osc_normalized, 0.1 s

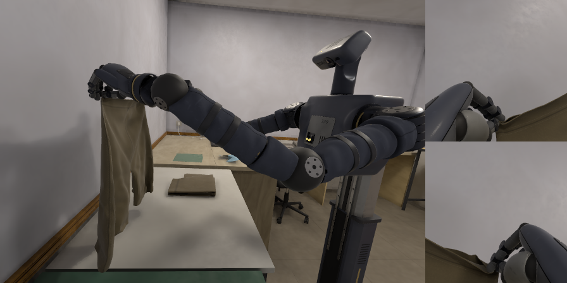R 772 -271 530, 83 1 -55, 55 -11 83, 0, tips 9 55 118, 20 40 120, 4 61 128, -12 49 121, -27 51 109. L 815 73 530, 59 -61 -53, -52 22 -83, 0, tips 10 -51 120, 21 -55 126, 4 -59 128, -13 -47 122, -28 -49 109. Base. Camera 649 636 532, -20 -96 -20, -98 19 6

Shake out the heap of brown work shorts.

[0.070, -0.009, -0.035, 0.000, 0.000, 0.000, 1.00, 0.000, 0.000, 0.000, 0.000, 0.000, 0.000, 0.000, 0.000, 0.000, 0.000, 0.000, 0.000, 0.000, 0.000, 0.000, 0.074, -0.013, -0.041, -0.003, -0.016, 0.000, 1.00, 0.000, 0.000, 0.000, 0.000, 0.000, 0.000, 0.000, 0.000, 0.000, 0.000, 0.000, 0.000, 0.000, 0.000, 0.000, 0.000, 0.000, 0.000]
